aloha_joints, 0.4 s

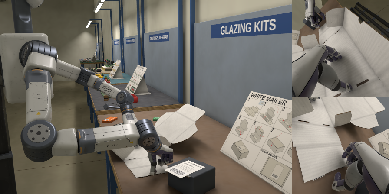R joints -19 44 20 97 78 -60 -51, 409 -453 13, 7 4 -100, 84 54 8, 27, tips 16 18 107, 16 76 108, 6 43 74, -10 40 66, -21 39 60. L joints 66 10 -98 77 96 -43 -45, 452 -115 17, 0 -2 -100, 20 98 -1, 78, tips 16 2 125, 21 -89 126, 4 -93 125, -12 -96 122, -27 -92 108. Torso joints 807. Base. Camera -102 -1285 480, 48 86 -18, 87 -49 -3
[1.154, 0.183, -1.719, 1.346, 1.678, -0.742, -0.793, 0.81, 0.016, 0.002, 0.125, 0.021, -0.089, 0.126, 0.004, -0.093, 0.125, -0.012, -0.096, 0.122, -0.027, -0.092, 0.108, -0.340, 0.764, 0.348, 1.686, 1.359, -1.048, -0.892, 0.28, 0.016, 0.018, 0.107, 0.016, 0.076, 0.108, 0.006, 0.043, 0.074, -0.010, 0.040, 0.066, -0.021, 0.039, 0.060, 0.807, 0.000, 0.000, 0.000]

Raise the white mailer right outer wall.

[1.121, 0.174, -1.726, 1.298, 1.683, -0.739, -0.837, 0.91, 0.015, 0.003, 0.124, 0.021, -0.100, 0.124, 0.003, -0.097, 0.125, -0.012, -0.096, 0.122, -0.028, -0.096, 0.106, -0.326, 0.770, 0.338, 1.678, 1.357, -1.052, -0.886, 0.28, 0.016, 0.018, 0.106, 0.017, 0.076, 0.108, 0.006, 0.043, 0.074, -0.010, 0.040, 0.065, -0.021, 0.039, 0.060, 0.805, 0.000, 0.000, 0.000]
